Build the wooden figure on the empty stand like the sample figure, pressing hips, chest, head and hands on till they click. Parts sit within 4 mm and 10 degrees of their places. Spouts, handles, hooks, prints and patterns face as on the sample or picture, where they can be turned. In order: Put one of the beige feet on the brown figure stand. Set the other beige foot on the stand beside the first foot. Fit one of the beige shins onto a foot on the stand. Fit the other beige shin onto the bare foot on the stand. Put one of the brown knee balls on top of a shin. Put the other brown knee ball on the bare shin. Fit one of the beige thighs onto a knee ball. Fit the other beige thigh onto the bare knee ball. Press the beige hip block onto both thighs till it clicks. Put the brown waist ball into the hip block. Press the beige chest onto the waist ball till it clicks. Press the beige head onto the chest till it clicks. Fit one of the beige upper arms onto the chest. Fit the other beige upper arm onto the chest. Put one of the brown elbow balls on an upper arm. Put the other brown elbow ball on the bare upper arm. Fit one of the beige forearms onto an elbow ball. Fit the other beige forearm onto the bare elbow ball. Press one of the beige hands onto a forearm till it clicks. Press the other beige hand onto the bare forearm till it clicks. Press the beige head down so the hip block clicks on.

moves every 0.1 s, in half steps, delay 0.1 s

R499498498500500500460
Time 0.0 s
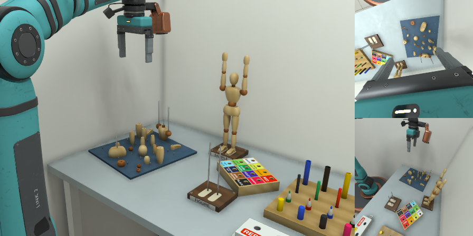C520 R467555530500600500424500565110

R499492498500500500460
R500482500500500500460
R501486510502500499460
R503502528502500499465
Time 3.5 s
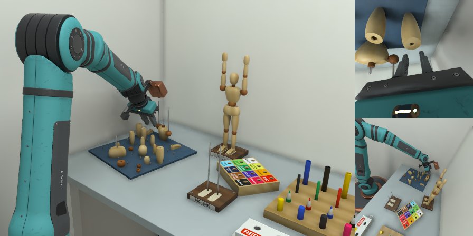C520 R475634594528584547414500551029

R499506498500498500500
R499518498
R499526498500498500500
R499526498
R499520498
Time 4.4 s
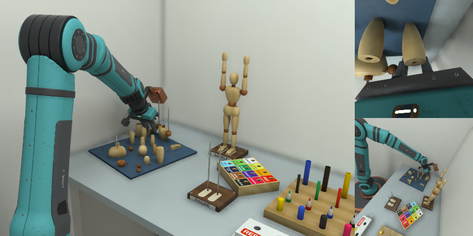C520 R475640594527584547413500550029

hold
hold
R499496498500500500471
hold
hold
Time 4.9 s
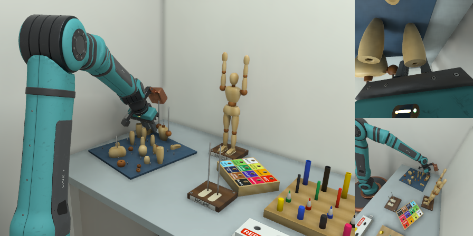C520 R475641594527584547413500550017

hold
R499494498
R499482498
R501464497
R501436497
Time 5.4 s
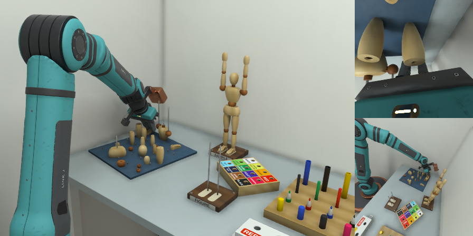C520 R474640594527584547413500550017

R501416496
R499416496
R499432490
R499448471
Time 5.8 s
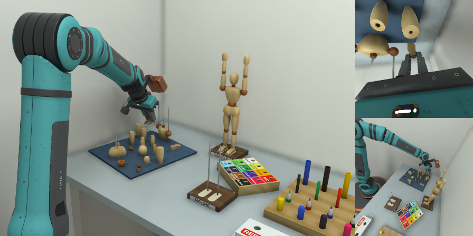C520 R474627594527584547413500550017

R500456443
R498458412
R497462391502502499500
R495468379500504500500
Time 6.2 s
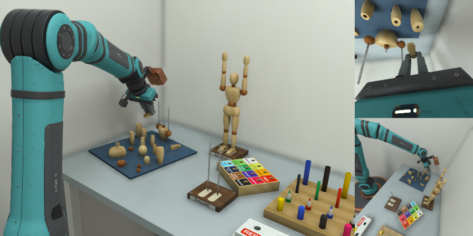C520 R474618585527584547413500550017

R496470377500504500500
R496472377498504501500
R498474376498506501500
R500474375
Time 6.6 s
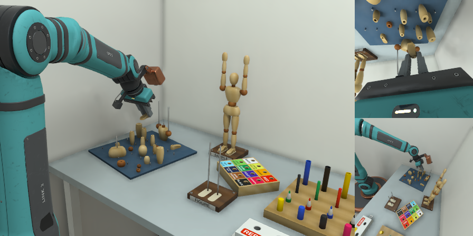C520 R473612562528583547414500552017

R507474377500506500500
R516474379
R525474380500506500500
R534474383
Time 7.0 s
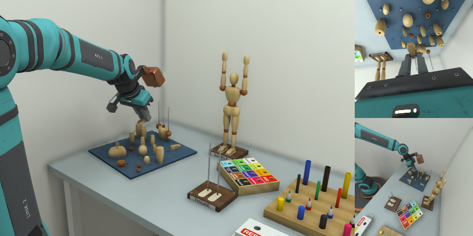C520 R474608539530583546416500555017

R544472386498506501500
R554472391
R562472397497506499500
R572474402499506498500
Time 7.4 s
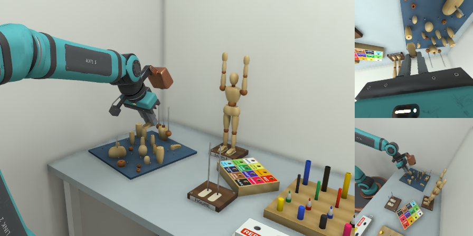C520 R482603517531584545418499557017

R581474407499506498500
R588472416
R593474420499506498500
R596474423
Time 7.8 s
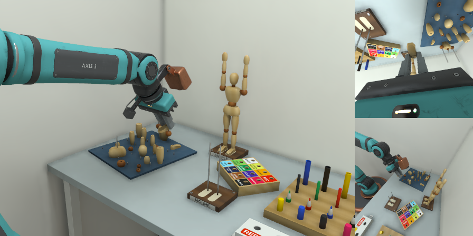C520 R499598498532584544420499560017

R599476424499506498500
R600478426
R600482426497506499500
R595488432
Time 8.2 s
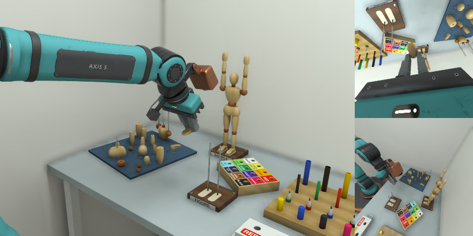C520 R515595485533584544421499562017

R583498438
R559510457
R535520473
R515522489
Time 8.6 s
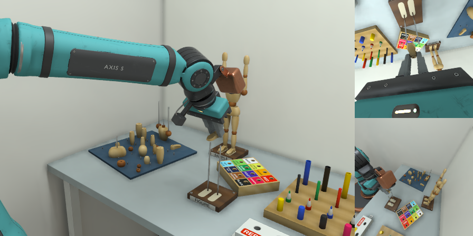C520 R530594474534584542422500563017

R505516496
R500508500
R498504501
R497502499
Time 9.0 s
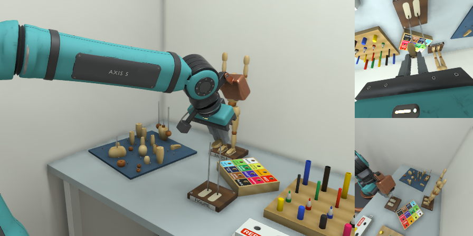C520 R532598472535584542423500563017

hold
hold
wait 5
R498500501502498499500
R498502501502496499500
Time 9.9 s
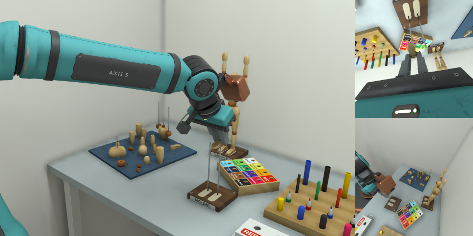C520 R532598473535584542423500563017

R498508501500496500500
R498512501500496500500
R498522501
R498532501
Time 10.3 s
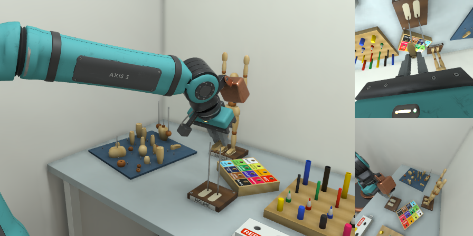C520 R532600473534584543421500562017

R499554498
R499574498
R497588499
R497592499
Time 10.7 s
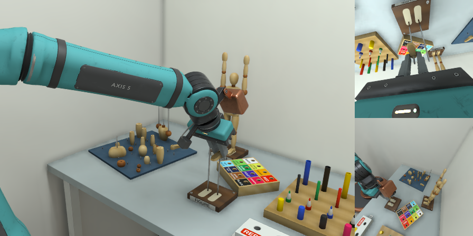C520 R532609473534584544421500561017

R497592499
R498590501
R498580501
R497568499
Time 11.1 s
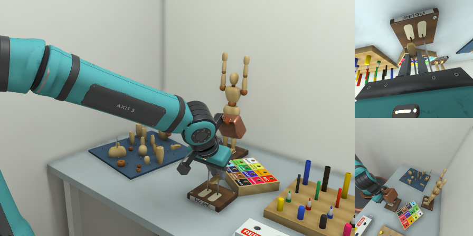C520 R532627473534584544421500561017

R497550499
R497530499
R497512499
hold
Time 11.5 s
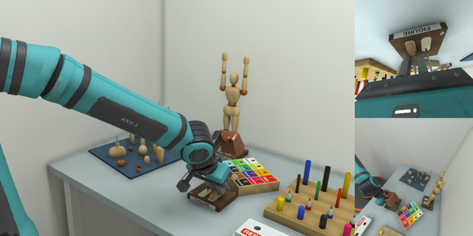C520 R532638473534583543421500561017

hold
hold
R498498501501500502510
R498498501501500502506
hold
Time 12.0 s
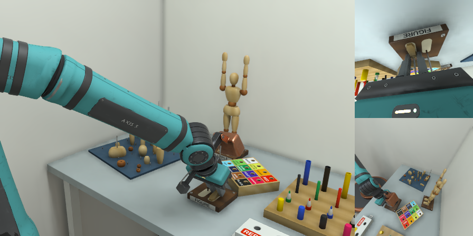C520 R532639473534584544421500561025

R499496498
R499488498
R499474498
R499448498
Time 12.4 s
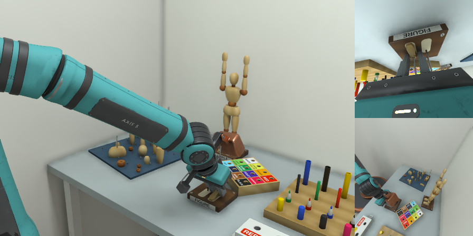C520 R532638473533584544421499561023

R497418499
R497392499
R497378499
R500376500
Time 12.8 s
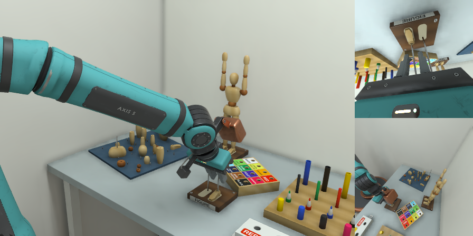C520 R532625473533584544421499561023

R500382500
R498402501
R497428503
R491458518
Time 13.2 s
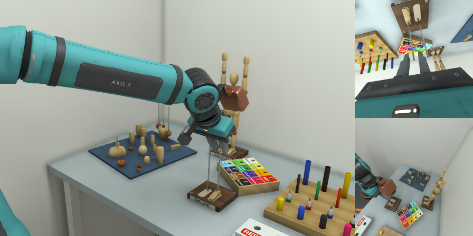C520 R532601473533584544421499561023

R482482540498500501500
R470504567496502501500
R459520590495506504500
R452530603494508506500
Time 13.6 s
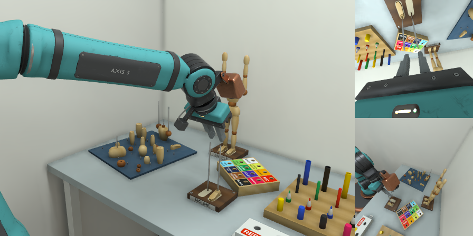C520 R529599480533584542421500562023

R449536606492508507500
R450538608492506507500
R450540608492506507500
R450542608492508509500
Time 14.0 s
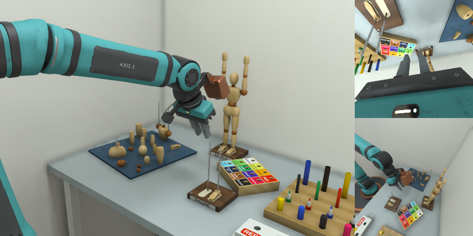C520 R520605500532588536425500566023

R449544606492508509500
R449542606492508509500
R449544606492508509500
R449544606494508508500
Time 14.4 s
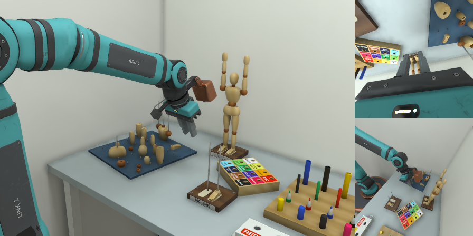C520 R511614520529591529428500570023

R451548605494508508500
R454548600494508508500
R456552595494506508500
R463550578496504506500
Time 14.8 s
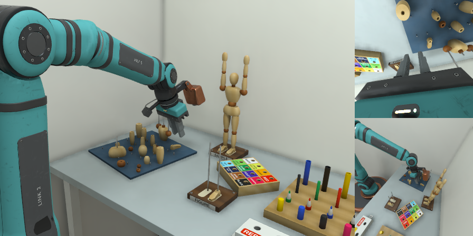C520 R502623541525594523432500574023

R476548553
R486536526
R494526508
R498514501
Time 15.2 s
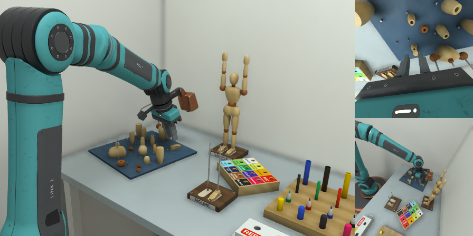C520 R497632552523595520434501575023

hold
R499502498
hold
hold
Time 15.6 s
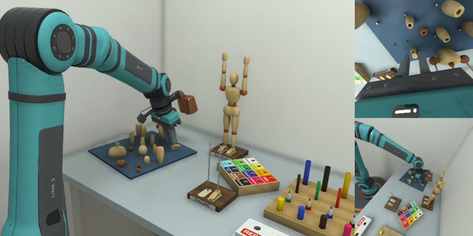C520 R496635553523595521434500575023

hold
hold
hold
R501496497
hold
hold
R501498497
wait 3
R499508496500500500507
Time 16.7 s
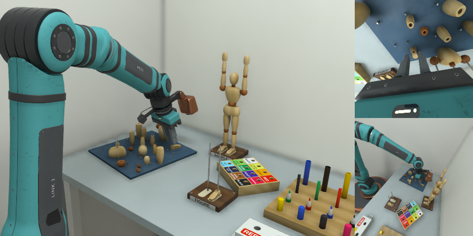C520 R497635553523595521434500575023

R499518496
R499526496
R499526498
R499520498
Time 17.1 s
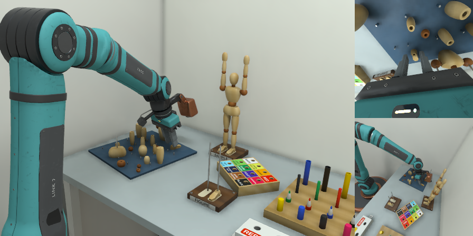C520 R497638552523595520434500575030

R499510498
R499504498
hold
hold
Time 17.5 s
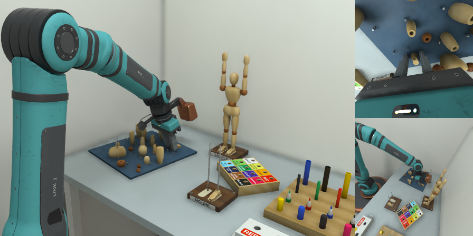C520 R497641552523595520434500575030

hold
R499496498500502500470
hold
hold
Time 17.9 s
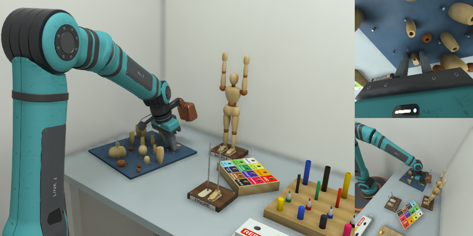C520 R496641552523595520434500575017

R501498497
R501496497
R501482497
R499464498
R498438488502506499500
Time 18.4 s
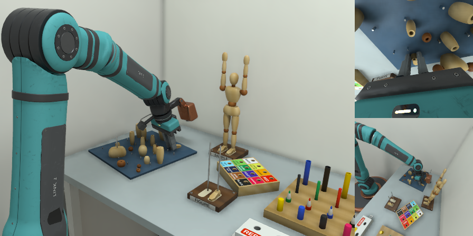C520 R497641552523595520434500575017

R496420476502512499500
R495420453500522500500
R493434437500532500500
R492456427500538500500
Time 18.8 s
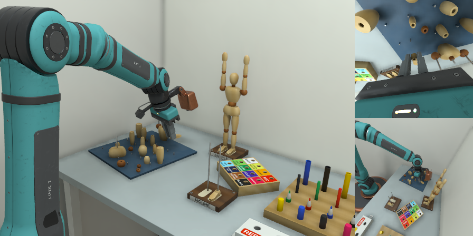C520 R496628548525595519440500580017

R489474424500540500500
R490488421498542501500
R490496421498542501500
R490502421498542501500
